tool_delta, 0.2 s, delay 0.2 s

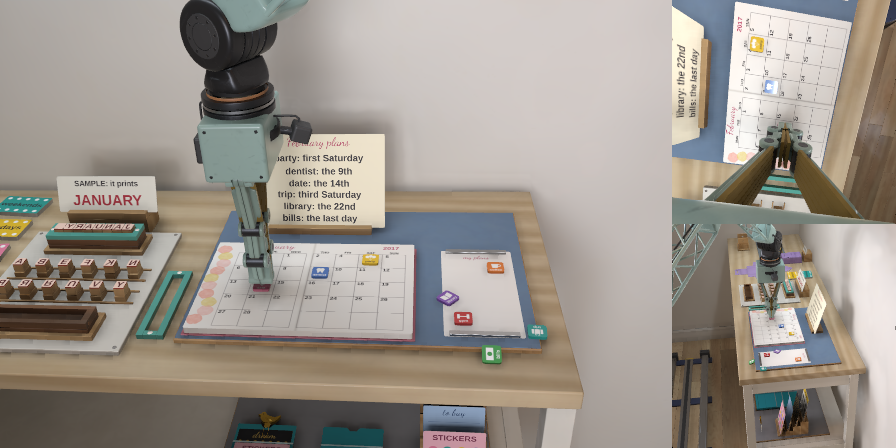R -136 568 830, 0 100 -2, -9 -2 -100, 0. Base. Camera 622, -3 52 86, 100 5 0

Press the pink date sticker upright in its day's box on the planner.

R499503508488500500501 B500500500
